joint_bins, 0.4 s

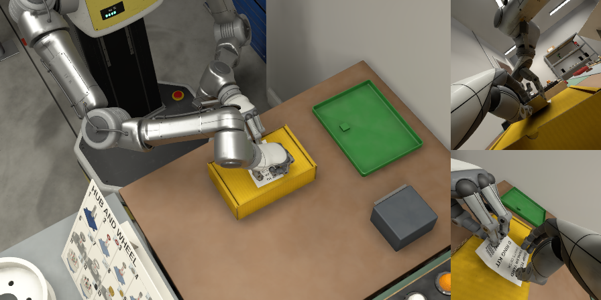R joints 65 14 -37 69 71 -78 -30, 728 58 96, 0 0 -100, 16 99 0, 40, tips 14 23 134, 25 79 136, 7 78 135, -11 44 71. L joints 15 12 -38 109 -48 -48 60, 650 65 103, 79 -7 -61, -61 5 -79, 0, tips 18 -46 134, 26 -59 134, 6 -59 135, -11 -47 60. Torso joints 687. Base. Camera 1463 -476 1646, -47 26 -85, 56 83 -5

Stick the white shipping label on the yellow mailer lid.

125 126 127 125 127 131 125 98 128 128 128 128 128 128 128 128 128 128 128 128 128 128 128 127 128 128 128 0 128 128 128 128 128 128 128 128 128 128 128 128 128 128 128 128
